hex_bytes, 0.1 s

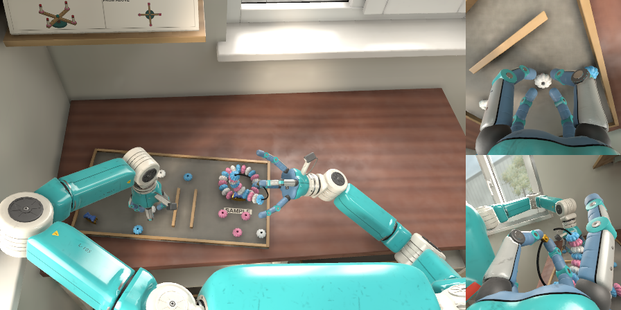R 105 881 530, -91 -35 -21, -41 83 38, 6, tips 0 -9 123, 75 0 122, 0 10 123, -75 0 122. L -186 1053 549, -1 100 1, 17 1 -99, 32, tips 0 23 123, 23 0 123, 0 -23 123, -23 0 123. Base. Camera 1080, 3 82 57, 100 -4 0

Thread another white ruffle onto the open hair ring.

800800800800800800FFF8008008008008008008008008008008008007F67FB816800800800CDC8008008007F380080080080D800800800800800800800
